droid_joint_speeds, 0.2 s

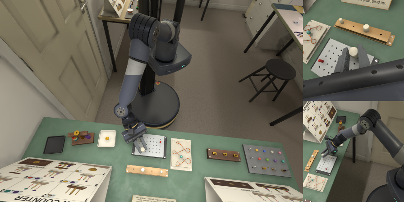R joints 55 65 73 77 42 59, 525 -421 67, 76 4 -65, 6 -100 0, 21. Torso joints 546. Camera 680 -506 802, -43 30 -85, 50 86 6

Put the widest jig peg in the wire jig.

[0.01, 0.11, 0.00, 0.14, -0.03, -0.17, 1.00, 0.001]
